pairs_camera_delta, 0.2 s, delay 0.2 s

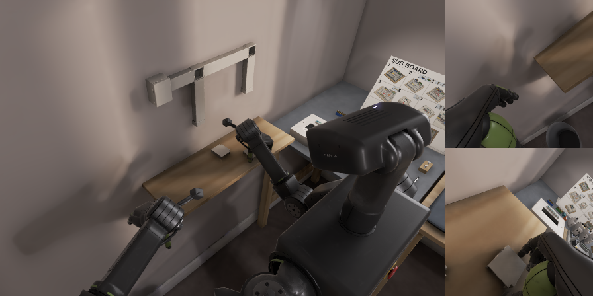R 134 24 1270, -2 73 68, 62 -52 59, 43, tips 15 7 125, 16 85 125, 6 44 74, -10 40 66, -21 39 60. L -184 228 890, -1 74 68, 67 51 -54, 96, tips 15 12 123, 21 -106 124, 4 -106 125, -13 -107 122, -28 -104 102. Base. Camera 1769, 1 -74 -68

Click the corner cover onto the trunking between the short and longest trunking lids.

R: position x=+0 y=+1 z=+0 rotation rx=-0.1 ry=+0.0 rz=+0.0 grip=-14 thumb thumb_x=-1 thumb_y=+11 thumb_z=+0 index index_x=-1 index_y=-13 index_z=+0 middle middle_x=+0 middle_y=+0 middle_z=+0 ring ring_x=+0 ring_y=+0 ring_z=+0 little little_x=+0 little_y=+0 little_z=-1 | L: position x=+0 y=+0 z=+0 | base forward=+0 left=+0 turn_left=+0.0
